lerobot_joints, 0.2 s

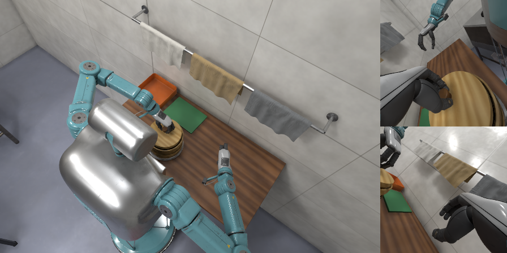R joints -16 73 -6 137 8 -20 55, 417 -232 212, 51 29 -81, 70 41 58, 36, tips 15 22 124, 21 72 126, 4 72 126. L joints 87 49 -97 129 72 -47 11, 354 77 181, 0 -1 -100, -29 96 0, 16, tips 15 -32 124, 22 -62 125, 4 -62 125. Torso joints 366. Base. Camera -128 -382 1372, 42 27 -87, 62 -79 6
{"right_j1.pos": -15.6, "right_j2.pos": 72.7, "right_j3.pos": -5.7, "right_j4.pos": 137.3, "right_j5.pos": 7.5, "right_j6.pos": -20.0, "right_j7.pos": 55.0, "right_grip.pos": 37, "right_thumb_x.pos": 14.7, "right_thumb_y.pos": 21.6, "right_thumb_z.pos": 124.4, "right_index_x.pos": 21.1, "right_index_y.pos": 72.1, "right_index_z.pos": 125.5, "right_middle_x.pos": 4.1, "right_middle_y.pos": 72.4, "right_middle_z.pos": 125.8, "left_j1.pos": 87.0, "left_j2.pos": 49.2, "left_j3.pos": -96.6, "left_j4.pos": 129.1, "left_j5.pos": 71.5, "left_j6.pos": -46.7, "left_j7.pos": 10.9, "left_grip.pos": 16, "left_thumb_x.pos": 15.5, "left_thumb_y.pos": -31.6, "left_thumb_z.pos": 124.1, "left_index_x.pos": 21.8, "left_index_y.pos": -62.1, "left_index_z.pos": 125.2, "left_middle_x.pos": 4.0, "left_middle_y.pos": -62.2, "left_middle_z.pos": 125.1, "t1.pos": 365.9, "forward.pos": 0.0, "left.pos": 0.0, "turn_left.pos": 0.0}

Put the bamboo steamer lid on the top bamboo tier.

{"right_j1.pos": -15.6, "right_j2.pos": 72.7, "right_j3.pos": -5.7, "right_j4.pos": 137.3, "right_j5.pos": 7.5, "right_j6.pos": -20.0, "right_j7.pos": 55.0, "right_grip.pos": 37, "right_thumb_x.pos": 14.9, "right_thumb_y.pos": 22.1, "right_thumb_z.pos": 124.4, "right_index_x.pos": 21.1, "right_index_y.pos": 72.2, "right_index_z.pos": 125.5, "right_middle_x.pos": 4.2, "right_middle_y.pos": 72.4, "right_middle_z.pos": 125.8, "left_j1.pos": 86.1, "left_j2.pos": 49.1, "left_j3.pos": -97.0, "left_j4.pos": 128.8, "left_j5.pos": 70.5, "left_j6.pos": -46.3, "left_j7.pos": 10.8, "left_grip.pos": 1, "left_thumb_x.pos": 16.5, "left_thumb_y.pos": -43.8, "left_thumb_z.pos": 120.5, "left_index_x.pos": 20.3, "left_index_y.pos": -54.2, "left_index_z.pos": 123.1, "left_middle_x.pos": 4.2, "left_middle_y.pos": -57.5, "left_middle_z.pos": 123.4, "t1.pos": 365.9, "forward.pos": 0.2, "left.pos": -0.2, "turn_left.pos": 0.0}
